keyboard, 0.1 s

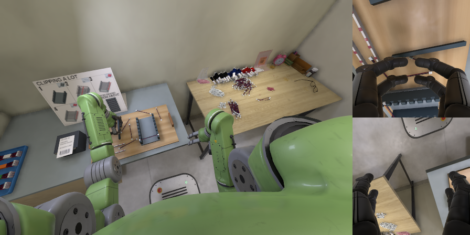R 148 602 229, 0 99 10, -100 0 3, 126, tips 18 -79 144, 18 78 144, -18 78 144, -18 -78 144. L -361 656 327, 7 100 -2, -7 3 100, 11, tips 18 13 131, 18 -14 131, -18 -13 130, -18 14 131. Base. Camera 715, 0 85 53, 100 0 0

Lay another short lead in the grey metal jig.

L> a23 f3 w6 e3 l1
